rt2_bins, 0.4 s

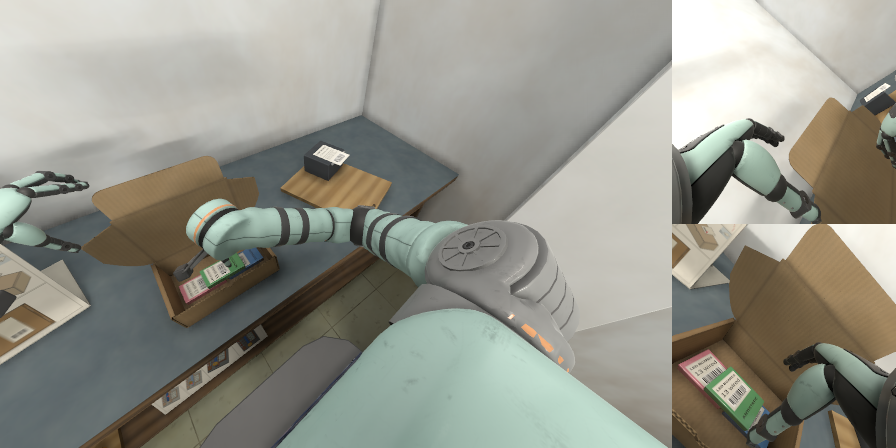R 465 -50 139, 7 3 -100, 100 2 7, 81, tips 13 -10 103, 18 88 105, 3 89 106. L 524 89 299, 42 -41 -81, -61 53 -59, 81, tips 13 11 103, 17 -88 105, 4 -90 105. Base. Camera 102 -51 590, 43 -45 -79, -66 -75 7

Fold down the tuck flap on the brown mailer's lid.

0 131 84 184 140 88 157 1 128 128 128 128 128 128 128 128 128 155 116 124 108 123 144 0 128 128 128 128 128 128 128 128 128 128 128 128
